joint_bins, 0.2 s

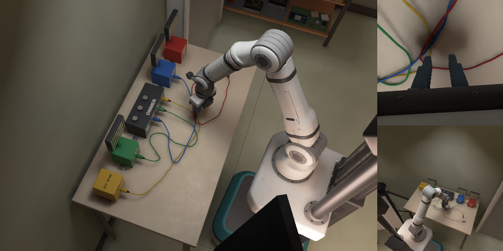R joints 12 29 123 -1 26 9, 488 -92 70, 2 -1 -100, -34 -94 1, 25. Torso joints 523. Base. Camera 228 683 1416, 18 -44 -88, -90 -43 3

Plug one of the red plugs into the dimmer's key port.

133 128 125 125 130 155 59 128 128 128 128
